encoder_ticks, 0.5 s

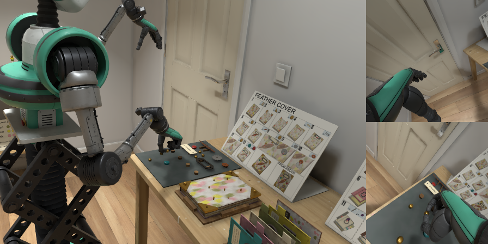R joints 2 24 -27 119 6 -73 27, 414 -118 27, -2 1 -100, 99 14 -2, 1, tips 18 35 106, 18 58 108, 6 43 69, -9 40 61, -21 39 55. L joints 59 30 -14 103 36 -112 20, 537 260 382, 0 0 -100, -100 0 0, 96, tips 15 12 123, 21 -106 124, 4 -106 125, -13 -107 122, -28 -104 102. Torso joints 321. Base. Camera -260 -1100 651, 56 74 -38, 81 -58 7
2067,2318,1745,3399,2112,1222,2359,1,18,35,106,18,58,108,6,43,69,-9,40,61,-21,39,55,2714,2394,1893,3218,2455,775,2270,96,15,12,123,21,-106,124,4,-106,125,-13,-107,122,-28,-104,102,321,0,0,2048

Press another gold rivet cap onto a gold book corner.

1939,2424,1941,3531,2205,1191,2379,0,19,49,99,21,43,99,6,43,64,-9,41,57,-21,40,52,2714,2394,1893,3218,2455,774,2270,96,15,12,123,21,-106,124,4,-106,125,-13,-107,122,-28,-104,102,321,0,0,2048
